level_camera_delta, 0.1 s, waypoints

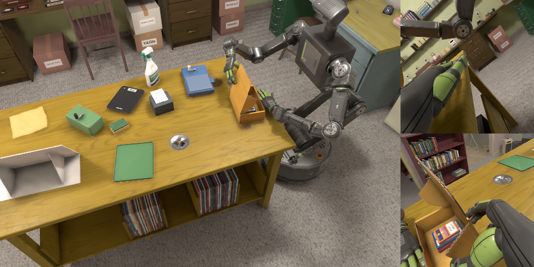R 193 1201 1445, 54 71 -45, -63 -1 -77, 74, tips 15 3 124, 24 92 125, 7 91 125, -10 40 66, -21 39 60. L 372 1384 1391, -13 87 47, 22 49 -84, 28, tips 55 -104 75, 26 -139 102, 5 -154 102, -18 -145 97, -39 -123 86. Base. Camera 2125, -2 76 65, 100 3 0

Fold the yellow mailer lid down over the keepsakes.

R523513508507481511499t500499501i500498500r500500500l500500500 L499500500499499500501t500500500i500495494m500500501r500500500l498500498 B500499500
